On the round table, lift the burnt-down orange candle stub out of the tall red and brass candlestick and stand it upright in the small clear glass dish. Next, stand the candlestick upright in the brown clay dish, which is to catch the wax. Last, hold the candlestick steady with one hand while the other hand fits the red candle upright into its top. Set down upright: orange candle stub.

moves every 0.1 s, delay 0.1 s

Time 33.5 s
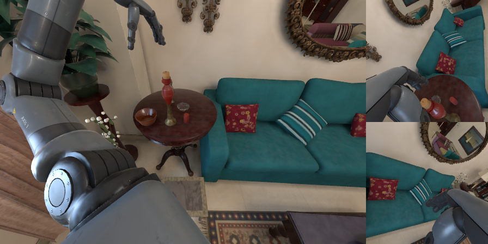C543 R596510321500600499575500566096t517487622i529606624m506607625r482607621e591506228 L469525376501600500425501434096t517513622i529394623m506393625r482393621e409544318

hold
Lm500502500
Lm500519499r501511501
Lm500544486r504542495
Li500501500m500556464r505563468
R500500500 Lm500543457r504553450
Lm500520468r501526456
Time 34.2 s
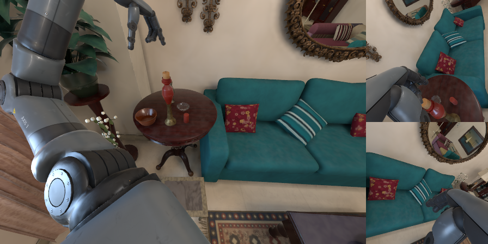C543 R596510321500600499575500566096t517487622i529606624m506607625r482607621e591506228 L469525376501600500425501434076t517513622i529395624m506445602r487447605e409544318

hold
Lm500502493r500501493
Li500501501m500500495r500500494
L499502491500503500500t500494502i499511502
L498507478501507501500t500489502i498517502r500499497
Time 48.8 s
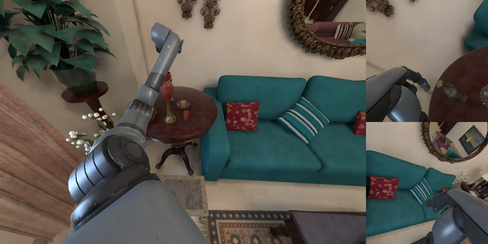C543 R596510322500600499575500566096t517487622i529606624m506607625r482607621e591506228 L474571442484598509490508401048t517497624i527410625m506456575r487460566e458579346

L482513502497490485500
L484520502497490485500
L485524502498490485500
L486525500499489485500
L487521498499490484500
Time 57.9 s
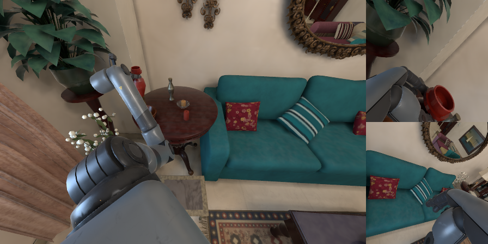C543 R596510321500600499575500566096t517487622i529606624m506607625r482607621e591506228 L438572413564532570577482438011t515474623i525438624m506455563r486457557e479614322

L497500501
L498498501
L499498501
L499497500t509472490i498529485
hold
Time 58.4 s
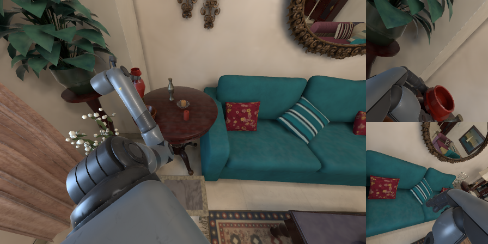C543 R596510321500600499575500566096t517487622i529606624m506607625r482607621e591506228 L437574414563533570577482439011t515474623i525438624m506455563r486457557e478614322

hold
hold
hold
L500499499
L500501499
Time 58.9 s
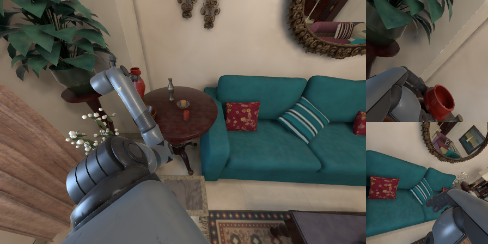C543 R596510321500600499575500566096t517487622i529606624m506607625r482607621e591506228 L437573414563533570577483439012t516474623i525438624m506455563r486457557e478614322

L500502498
L500502498
L500498499
hold
hold
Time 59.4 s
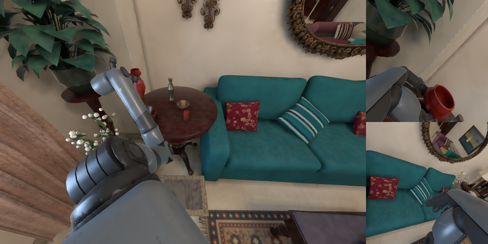C543 R596510321500600499575500566096t517487622i529606624m506607625r482607621e591506228 L437574414563533570577483438012t517475623i525438624m506455563r486457557e478615322

hold
hold
hold
L501499499t506475493i498527488
Lt503488498i499513496
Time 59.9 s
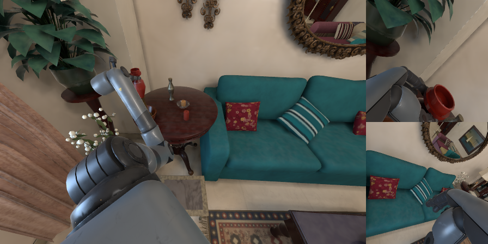C543 R596510321500600499575500566096t517487622i529606624m506607625r482607621e591506228 L437574414563533570577483439012t517475623i525438624m506455563r486457557e478614322

L500498498t500500499i500499500
Lt499501500
Lt500501500i500498500
Lt500502500i500499500
Lt501503500i500497500
Lt501509500i501489500m500501505r500502504
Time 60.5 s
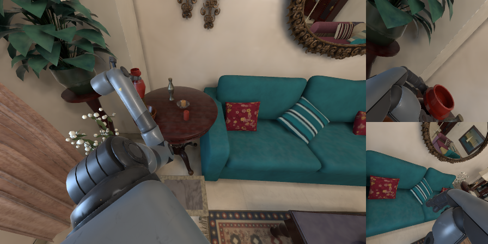C543 R596510321500600499575500566096t517487622i529606624m506607625r482607621e591506228 L437574414563532570577483439016t516477623i525434625m506455563r486457557e478614322

Lt501509500i501488499m500502507r500501505
Lt500504500i501489499m500502507r500501505
Li501496500m500500506r500501506
Li500501500m500499505
Li500503501r500501504
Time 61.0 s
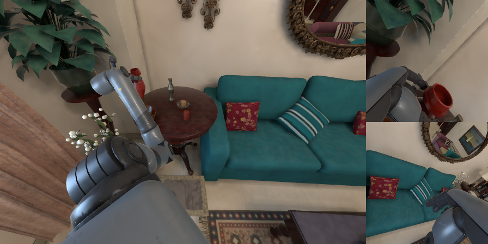C543 R596510321500600499575500566096t517487622i529606624m506607625r482607621e591506228 L437574414563532570577483438030t517485623i527421624m506457571r487459563e478614322

L496500495
L489500487
L481501478i500501500
L476502472499500501500
L482506473496500505500
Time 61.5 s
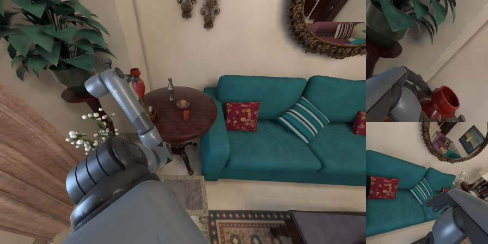C543 R596510321500600499575500566096t517487622i529606624m506607625r482607621e591506228 L433574409563532570577483439028t517484623i526424625m506456575r487460566e476615321

L494513478492500510500
L506518485489500513500
L513520490489499515500
L515520493488499515500
L515520493488499514500
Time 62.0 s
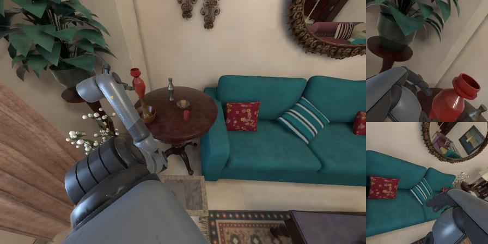C543 R596510321500600499575500566096t517487622i529606623m506607625r482607621e591506228 L430582398555553565580489441028t517484623i526424625m506456575r487460566e472620315

L515520493488499514500
L516521494488498514500
L516521494487498514500
L516521494487498514500
L515521496488498514500
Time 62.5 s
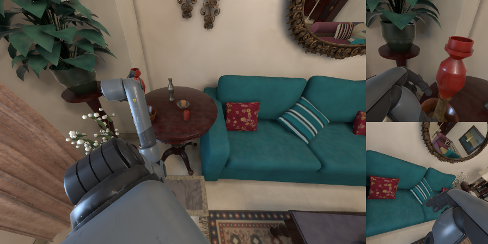C543 R596510321500600499575500566096t517487622i529606624m506607625r482607621e591506228 L438594394535579551584498445028t517484623i526424625m506456575r487460566e471625306

L515522498488499515500
L515522501488500515500
L514520505490502515500
L513519508491503515500e489502495
L512519511493505516500
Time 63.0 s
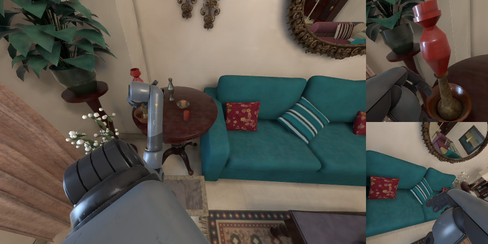C543 R596510321500600499575500566096t517487622i529606624m506607625r482607621e591506228 L445606393510594533583510445028t517484623i526424625m506456575r487460566e469627301

L511519513494506515500
L510518515495506514500
L509518515497505513500
L508519514498505513500
L504520510498504509500
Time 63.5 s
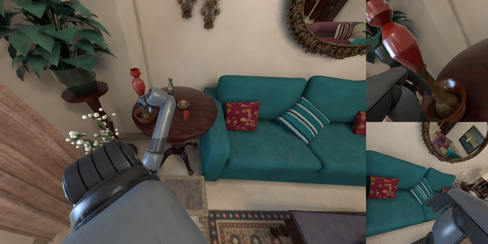C543 R596510321500600499575500566096t517487622i529606624m506607625r482607621e591506228 L449616400486596522572526436028t517484623i526424625m506456575r487460566e464627300

L500519506499502504500
L499514503
L499506501
hold
hold
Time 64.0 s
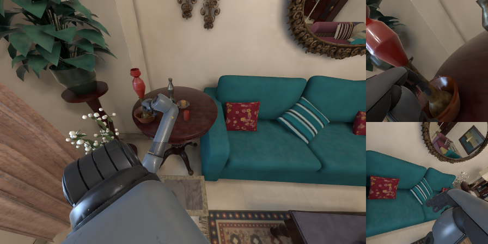C543 R596510321500600499575500566096t517487622i529606624m506607625r482607621e591506228 L450624403478595521568531433028t517484623i526424625m506456575r487460566e462627298

hold
hold
hold
L500500501
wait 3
L501507498t500497501i500504500
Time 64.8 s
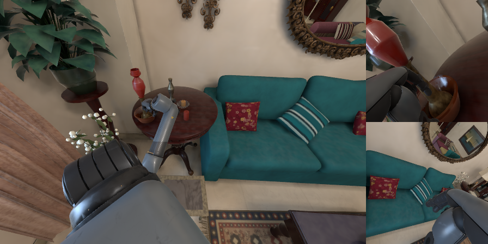C543 R596510321500600499575500566096t517487622i529606624m506607625r482607621e591506228 L450624403478595521568531433028t517484623i526424625m506456575r487460566e462627298

L502514496t500496501i500506500e490502491
L502521496t500495501e482501490
L499522499t500495500i500506500e486501492
L498519501t500495500i500506500e494501494
L498514502t500494500i500506500
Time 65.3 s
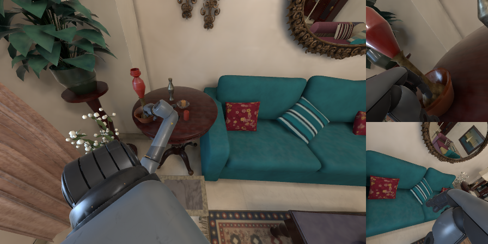C543 R596510321500600499575500566096t517487622i529606624m506607625r482607621e591506228 L450633402478595521568531433019t517479624i525431625m506456575r487460566e457628295

L499507501i500506500
Lt500495500i500501500
Lt500495499
Lt500494499
Lt500495500
hold
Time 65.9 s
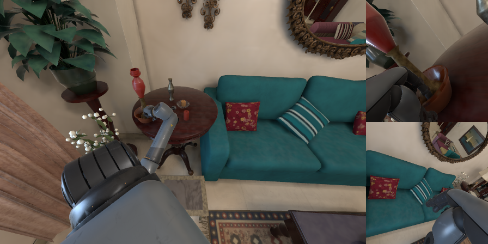C543 R596510321500600499575500566096t517487622i529606624m506607625r482607621e591506228 L450635403478595522568531433009t517470623i525434625m506456575r487460566e456628294

L500500500t500497500
Lt500495500
Lt500495500
Lt500496500
Lt500495500
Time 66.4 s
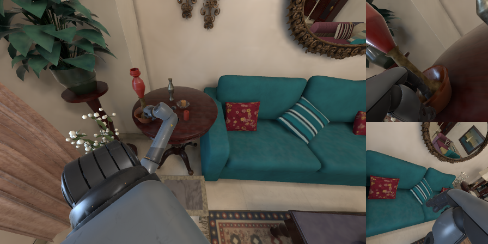C543 R596510321500600499575500566096t517487622i529606624m506607625r482607621e591506228 L450635403478595522568531433002t517464624i525434625m506456575r487460566e456628294

Lt500495500
hold
Lt500495498i499509498m500500499
Lt501485493i498520493m500500497r500500497
L501500499t503475487i497529487
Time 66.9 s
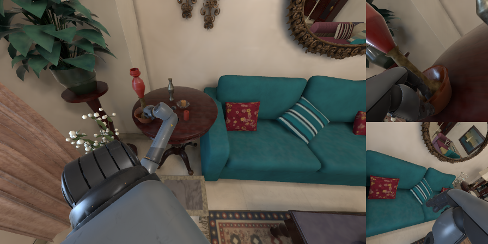C543 R596510321500600499575500566096t517487622i529606624m506607625r482607621e591506228 L450635403478595522568531433000t517458623i525436625m506456574r487460566e456628294

L505500496t504473485i497529485m500500497r500500497
L511499492t504472485m500500497r500500497
L521499485t504474486i497529486m500500497r500500497e495501492
L528499478m500500497r500500497e491500490
L529499475m500500497r500500497e489500490
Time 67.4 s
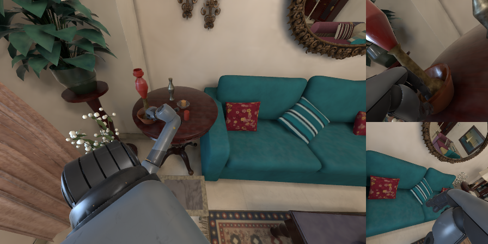C543 R596510321500600499575500566096t517487622i529606624m506607625r482607621e591506228 L455636398478595522568531434000t516456622i525439624m506456569r487460561e457628291

L529500474e494501491
L529500475m500500497r500499497e497501492
L529500476e496499496
L530500478e500500498
L531500479t507475487m500499498r500499499e508502497
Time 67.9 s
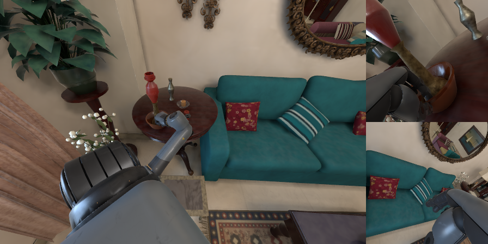C543 R596510321500600499575500566096t517487622i529606624m506607625r482607621e591506228 L470636385477595522568532434000t515456622i525439624m506456565r487459557e453629287

L533500481e514503497
L534500483e516503499
L535500485e518502501
L534500487e519502502
L532500490499501499500e519501503
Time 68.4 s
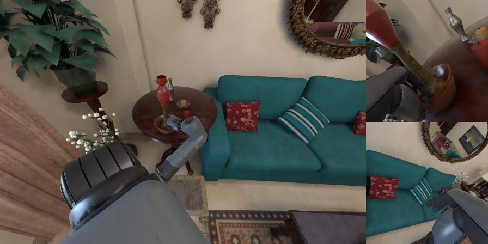C543 R596510321500600499575500566096t517487622i529606624m506607625r482607621e591506228 L488635376477595522568532434000t516456622i525439624m506455564r487458557e459630286

L527500493e516500504
L521500495
L514500497
L508500499
hold
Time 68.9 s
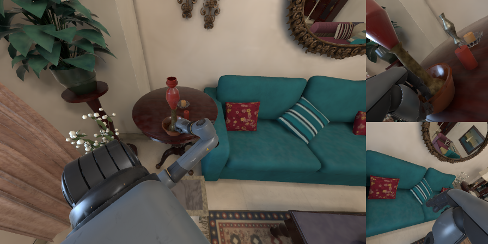C543 R596510321500600499575500566096t517487622i529606624m506607625r482607621e591506228 L498635373478595522568531434000t516456622i525439624m506455564r487458557e466630287

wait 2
Lt503486494i499515494
Lt500499500i500501500
Lt500501500i500499500
Lt500501500i500499500
L500500501t500502500i500499500
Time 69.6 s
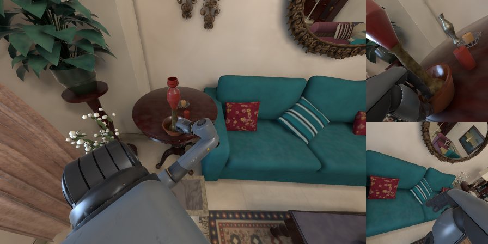C543 R596510321500600499575500566096t517487622i529606623m506607625r482607621e591506228 L499635373478595522568531433000t516458623i525436625m506455564r487458557e467630287

Lt500502500i500498500
Lt501515500i501491500m500501504r500501504
Lt501521501i502484500m500502507r500502506
Lt501524501i502482500m500502507r500501507
Lt500522500i502482500m500500507r500500506
Lt500518500i501486500r500500504
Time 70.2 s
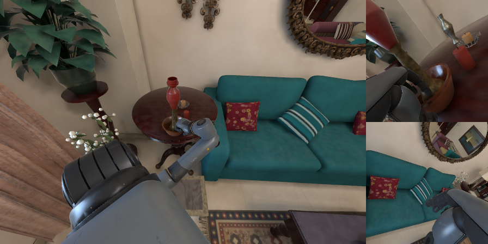C543 R596510321500600499575500566096t517487622i529606624m506607625r482607621e591506228 L499635373478595522568531433022t517477623i526422625m506457570r487460562e467630287

Li501493500m500499503
Li500499500m500500502
Lr500500501
Lt500501500
hold
L501496499
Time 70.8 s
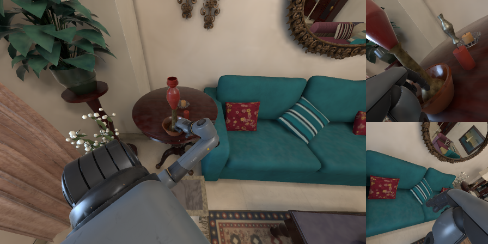C543 R596510321500600499575500566096t517487622i529606624m506607625r482607621e591506228 L499635373478595522568531433046t517495623i527411625m506456575r487460567e467630287

L502488497
L506478497500501500500i500501500
L512472499499504499500
L520478504497509498500
L526493512496514497500i500501500
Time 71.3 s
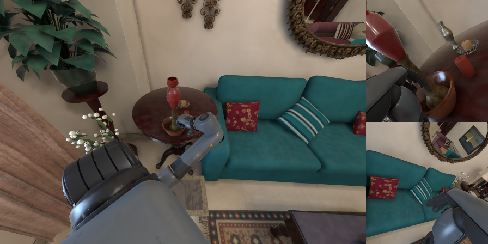C543 R596510321500600499575500566096t517487622i529606624m506607625r482607621e591506228 L503626373480596522565529430045t517496623i527411625m506456575r487460567e470630290

L529505517495517497500
L530509518494518496500e505497512
L530509519494519497500e504496514
L527508519494518499500e501494519
L523506518494517501500e501493521
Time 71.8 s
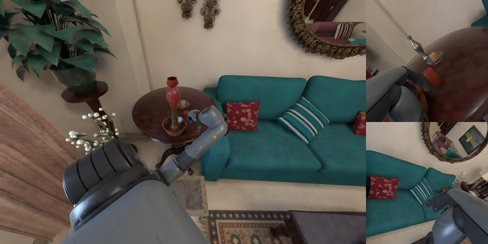C543 R596510321500600499575500566096t517487622i529606624m506607625r482607621e591506228 L519628382491598515541518410045t517496623i527412625m506456575r487460567e475628297

L519504518494517503500
L515501518495516506500
L510498517496515509500
L505497516497513511500
L500496514498512512500
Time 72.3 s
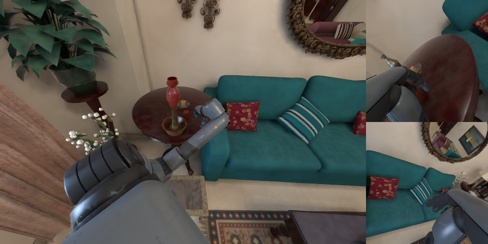C543 R596510321500600499575500566096t517487622i529606624m506607625r482607621e591506228 L527629391484598509512511401045t517496623i527412625m506456575r487460567e476623308

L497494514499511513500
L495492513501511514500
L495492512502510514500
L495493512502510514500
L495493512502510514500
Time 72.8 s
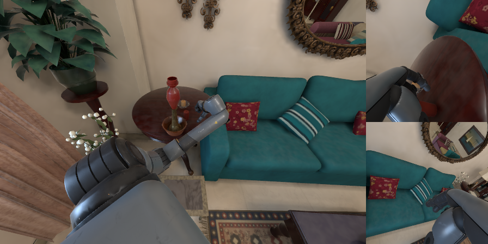C543 R596510321500600499575500566096t517487622i529606624m506607625r482607621e591506228 L524626398462591514489511401045t517496623i527412625m506456575r487460567e475619316

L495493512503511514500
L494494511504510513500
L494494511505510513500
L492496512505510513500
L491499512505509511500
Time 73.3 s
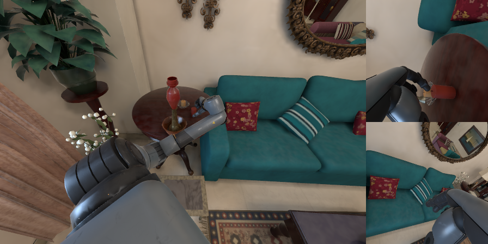C543 R596510321500600499575500566096t517487622i529606624m506607625r482607621e591506228 L521621405444577529467512406045t517496623i527412625m506456575r487460567e470615322

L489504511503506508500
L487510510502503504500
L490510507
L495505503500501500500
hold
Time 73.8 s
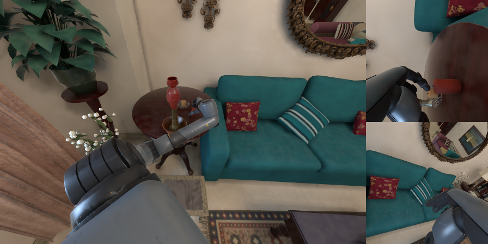C543 R596510321500600499575500566096t517487622i529606624m506607625r482607621e591506228 L515624410439570537459512410045t517496623i527412625m506456575r487460567e463614322

L500500500500500500500
hold
L505498501
L513494502
L520496507
L523502516
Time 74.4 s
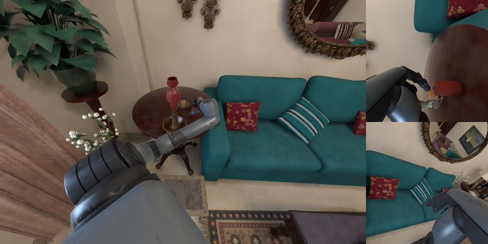C543 R596510321500600499575500566096t517487622i529606624m506607625r482607621e591506228 L517623411439570537459512410045t517496623i527412625m506456575r487460567e465614323

L522506520
L519506518
L512504512
hold
hold
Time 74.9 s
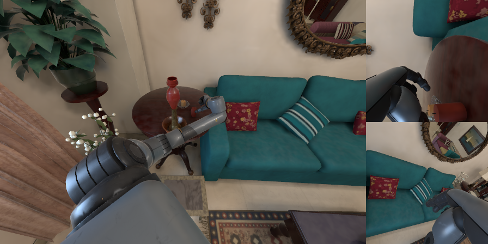C543 R596510321500600499575500566096t517487622i529606624m506607625r482607621e591506228 L527626419439570536459511409045t517496623i527412625m506456575r487460567e476610328

hold
hold
L495505503t500496500i499505500e494499502
L490511505
L486515507t500496500i499505500
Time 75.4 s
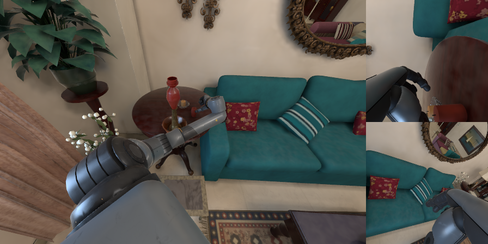C543 R596510321500600499575500566096t517487622i529606624m506607625r482607621e591506228 L527626420439570537459512410044t517495623i527413625m506456575r487460567e475609328

L485516508t500497500i499505500
L488514507t500497500i500505500
L492510505t500497500i500505500
L495505503t500497500i500505500
L498501501t500497500i500505500
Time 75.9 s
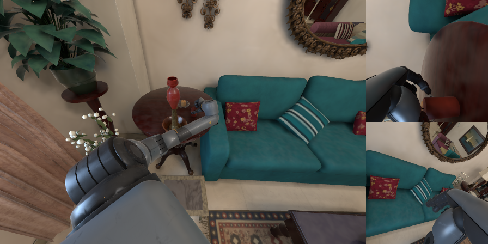C543 R596510321500600499575500566096t517487622i529606624m506607625r482607621e591506228 L521634423439570537459512410035t517490623i526421625m506456575r487460567e471610327

Lt500497500i500505500
Lt500496500i500505500
Lt500496500i500505500
Lt500496500i500505500
Lt500495500i500505500
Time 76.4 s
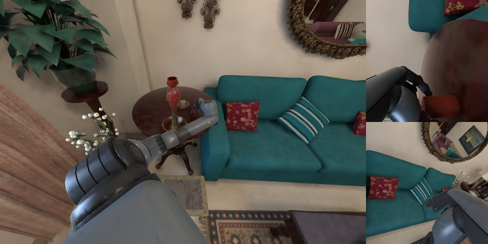C543 R596510321500600499575500566096t517487622i529606624m506607625r482607621e591506228 L520634424439570537459512410026t517485623i526429625m506456575r487460567e471610328

Li500505500
Lt500495500i500505500
Lt500497500i500503499
Lt500492499i499507498m500500498r500500498
Lt501487498i499512496m500500497r500500497
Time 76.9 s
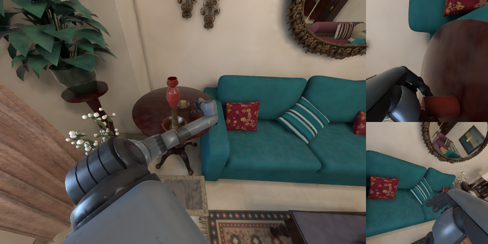C543 R596510321500600499575500566096t517487622i529606624m506607625r482607621e591506228 L520634424439570537459512410021t517482624i525433625m506456575r487460567e471610328

hold
Lt502486497i499514496m500500497r500500497
R498501500 L500498500m500500497r500500497
R491507505503499503500 L500491500m500500497
R482515511507498506500 L500480499500501500500m500500497r500500497
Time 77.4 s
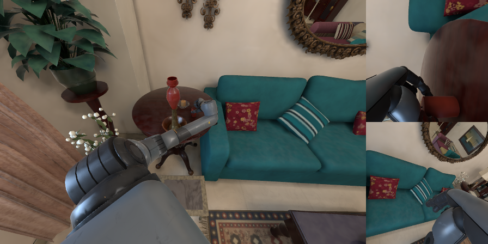C543 R596510322500600499575500566096t517487622i529606624m506607625r482607621e591506228 L520634424439570537459512410019t516480623i525434625m506456571r487460563e471610328

R473522516510497509500 L499467497501506500500
R467527519511496511500 L498457495501511500500t503486498m500500497r500500497
R464529520512496512500 L497454493501515501500
R463529521513496513500 L497453492501518501500m500500497r500499498
R464530521512496513500 L496453492501519500500e473491504
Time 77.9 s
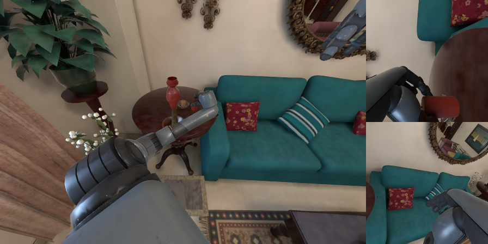C543 R581522331484597516571500571096t517487622i529606623m506607625r482607621e597514228 L520616422445570546446513417019t516480623i525434625m506456567r487460559e464609329

R465530521512495513500 L496453493501519500500
R464531522512495513500 L496454492501519500500m500499498r500499499
R464531522511496513500 L495454491501519500500
R464531522511496514500 L492455489500519500500
R465530521511496514500 L489457487500519500500
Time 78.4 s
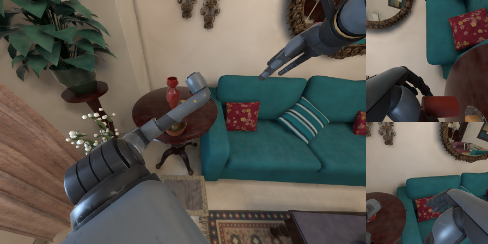C543 R561539343460585534565500576096t517487622i529606623m506607625r482607621e602527232 L518591419465568564420514442019t516480623i525434625m506455563r487458557e451603331

R464531521511496514500 L487457485500519500500
R464531522511496514500 L485458483500519500500
R464532523511496514500 L482459481499520500500
R465532522510496514500 L479462479499519501500
R464532522510496514500 L477462476499519501500
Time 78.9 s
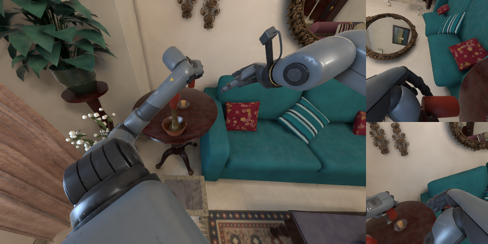C543 R541554356437564545558500581096t517487622i529606623m506607625r482607621e602543239 L512568411490568573405514474019t516480623i525434625m506455563r487458557e441597332

R464532523510496514500 L475463474498519501500
R465533523509496514500 L473463473498519501500
R466532523509496514500 L472464473498519501500
R467530522509497514500 L471465472498519501500
R470528521508498513500 L472468473498518501500
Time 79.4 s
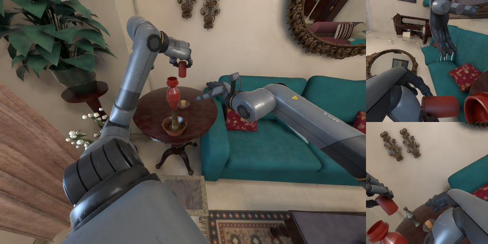C543 R520570368420536548551500586096t517487622i529606623m506607625r482607621e594562249 L499548397516569571401513510019t516480623i525434625m506455563r487458557e436591333

R476523517506498510500 L477484478498515501500e496491502
R483518512504498507500 L483502484498511501500e490500494
R492509507502499504500 L490513492498506501500e492508491
L497514498e497510493
L501509500499500500500
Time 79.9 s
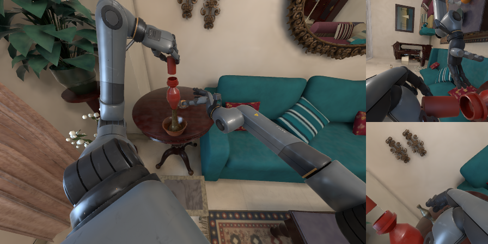C543 R509580375413518546547500588096t517487622i529606623m506607625r482607621e583570256 L489543386531570565406511533019t516480623i525434625m506455563r487458557e434589333

R501500500 L501503500
hold
hold
Lt504486498r500499500
hold
